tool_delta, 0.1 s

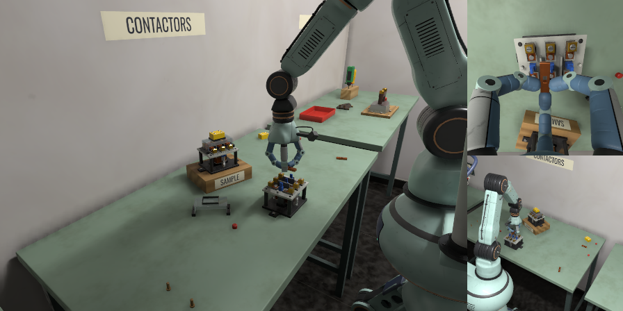R 142 397 786, 6 100 -5, -94 4 -35, 12, tips 0 -15 132, 13 7 132, -11 6 132. Base. Camera 512, -1 41 91, 100 3 0

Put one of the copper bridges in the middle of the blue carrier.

R502509512501501494488t500502498i496495496m501499500 B500500500
